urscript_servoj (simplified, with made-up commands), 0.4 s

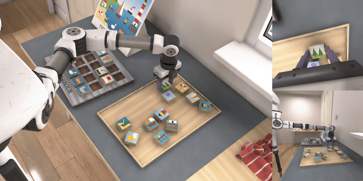R joints -38 84 91 88 96 89 -133, 801 -64 30, 0 0 -100, 99 -13 0, 55. Torso joints 586. Base. Camera 100 -552 982, 47 44 -76, 71 -71 3
servoj([-0.6582, 1.4601, 1.5861, 1.5364, 1.6807, 1.5537, -2.3175])
rq_move(127)
set_torso([0.586])
set_base([0.000, 0.000, 0.0000])

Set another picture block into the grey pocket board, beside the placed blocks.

servoj([-0.6578, 1.4602, 1.5862, 1.5355, 1.6805, 1.5537, -2.3171])
rq_move(176)
